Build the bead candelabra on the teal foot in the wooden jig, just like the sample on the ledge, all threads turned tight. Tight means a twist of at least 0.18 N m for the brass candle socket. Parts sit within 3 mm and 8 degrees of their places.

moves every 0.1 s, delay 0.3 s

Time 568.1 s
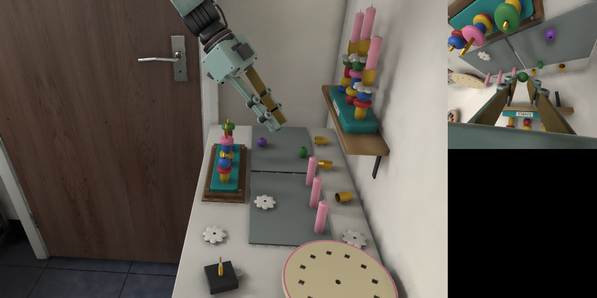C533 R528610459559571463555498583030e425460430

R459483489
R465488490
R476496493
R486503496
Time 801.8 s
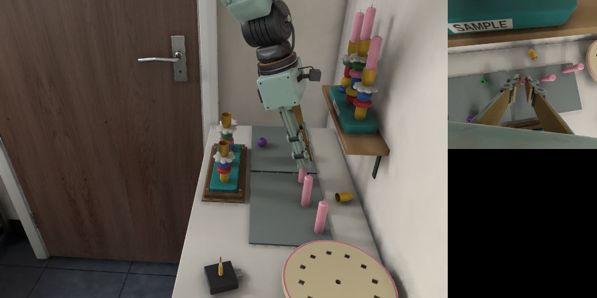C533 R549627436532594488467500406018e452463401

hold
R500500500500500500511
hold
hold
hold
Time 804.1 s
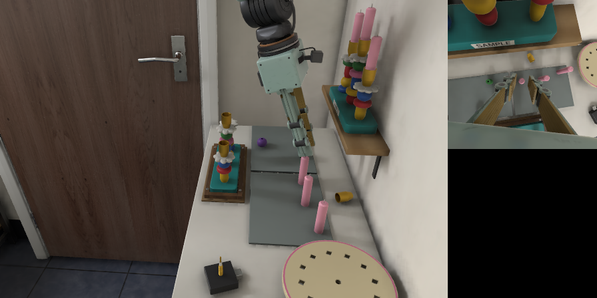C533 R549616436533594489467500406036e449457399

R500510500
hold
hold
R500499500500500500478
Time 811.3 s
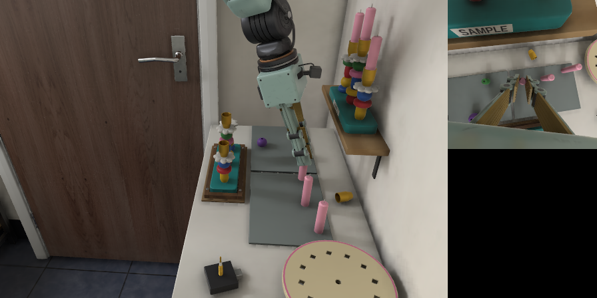C533 R549626436532594489467500406018e452463401

hold
hold
R500501500500500500511
hold
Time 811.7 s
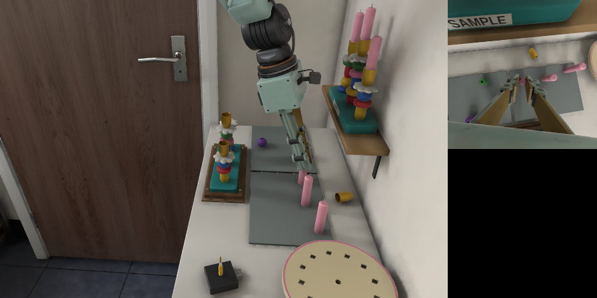C533 R549628436532594489467500406018e453464401

hold
hold
hold
hold
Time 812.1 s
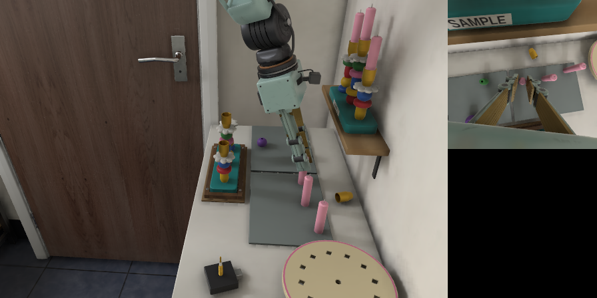C533 R549628436532594489467500406030e453464401

R500483500
R500467500500500500506
R499466500
R500480500
R500494500
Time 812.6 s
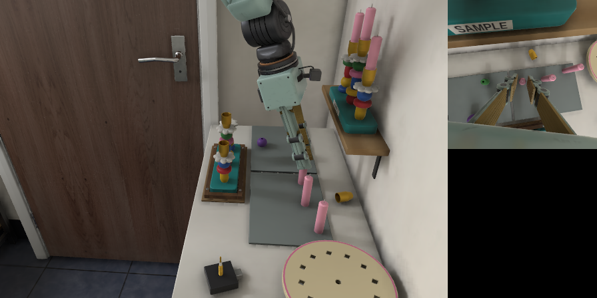C533 R549621436532594489467500406030e450459400

R500497499
hold
R500500500
hold
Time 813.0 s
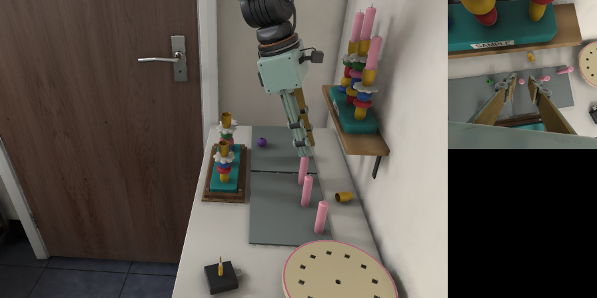C533 R549616436532594489467500406036e449456399

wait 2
R500516500
R500530501
R501533501
R500522500
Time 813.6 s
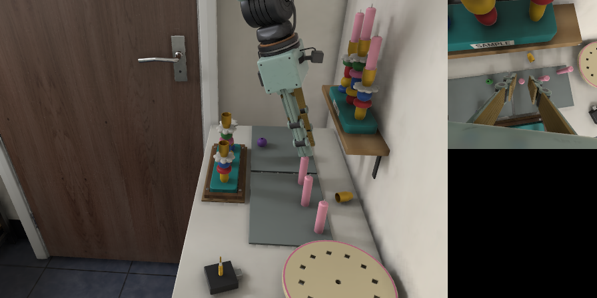C533 R549616436532594489467500406036e449457399

R500510500
hold
hold
R500499500500500500478
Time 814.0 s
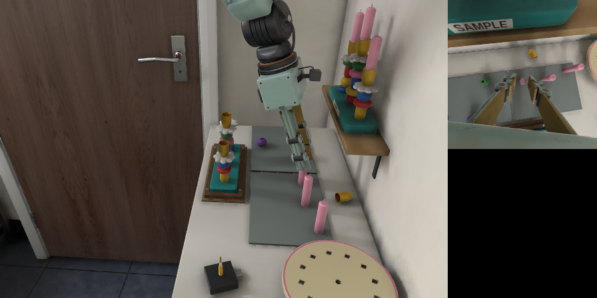C533 R549628436532594489467500406036e453464401

hold
hold
hold
hold
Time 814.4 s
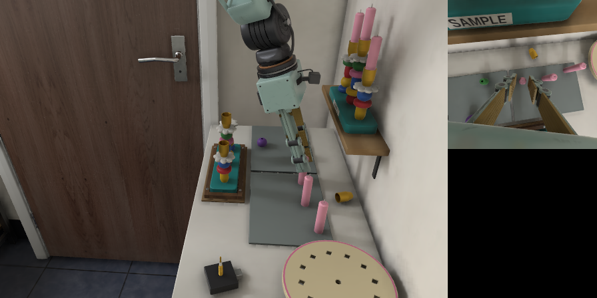C533 R549628436532594489467500406031e453464401

hold
R500500500500500500493
R500500500500500500504
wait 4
R500491500
R500484500
R499490499
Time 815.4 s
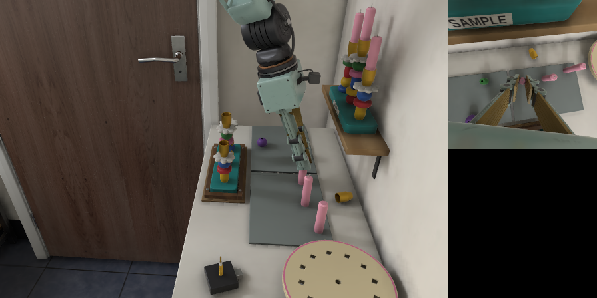C533 R549628436532594489467500406018e453464401

R500504499
R501512500
R501510500
R500506500
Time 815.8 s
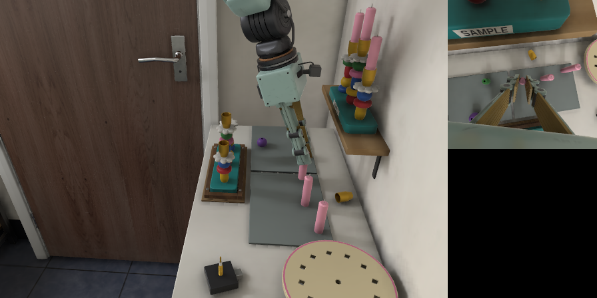C533 R549625436532594489467500406018e452462401

hold
hold
hold
R500501500500500500511
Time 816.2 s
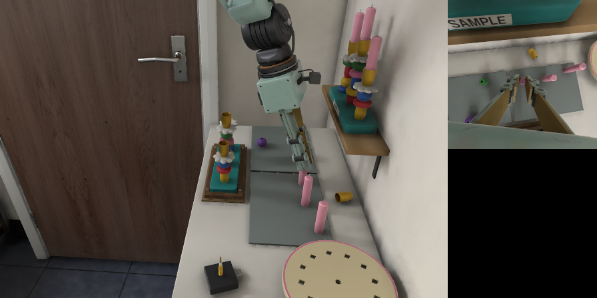C533 R549628436532594489467500406018e453464401

hold
hold
hold
hold
hold
